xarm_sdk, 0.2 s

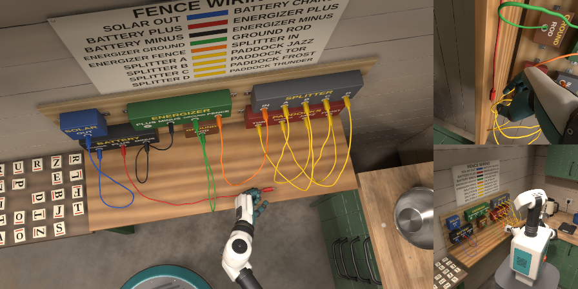R 369 -525 45, 18 -83 -53, 97 22 -2, 12, tips 15 27 124, 15 66 125, 7 43 74, -10 40 66, -22 40 59. Base. Camera 244 -340 1293, 26 -8 -96, -29 -96 0
arm.set_servo_cartesian([368.5, -524.7, 45.1, -177.5, 57.9, 105.0])
arm.set_gripper_position(110)
arm.move_thumb(15.3, 27.2, 124.2)
arm.move_index(14.9, 66.0, 125.2)
arm.move_middle(6.5, 43.2, 74.4)
arm.move_ring(-9.9, 40.2, 66.3)
arm.move_little(-21.7, 39.6, 59.2)
base.move(0.0, 0.0, 0.0)

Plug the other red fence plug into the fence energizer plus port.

arm.set_servo_cartesian([385.8, -546.7, 30.6, -182.7, 57.1, 101.1])
arm.move_thumb(15.2, 27.0, 124.3)
arm.move_index(14.9, 65.5, 124.9)
arm.move_middle(6.5, 43.2, 74.5)
arm.move_ring(-9.9, 40.2, 66.4)
arm.move_little(-21.5, 39.6, 59.2)
